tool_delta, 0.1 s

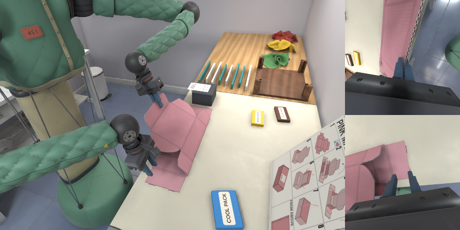R -111 615 504, 26 96 8, -34 17 -93, 30. L -91 551 799, 37 92 -14, -86 40 33, 2. Base. Camera 699, -4 61 79, 100 6 0

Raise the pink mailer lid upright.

R503500500501500497497 L500457481488500500498 B500500500
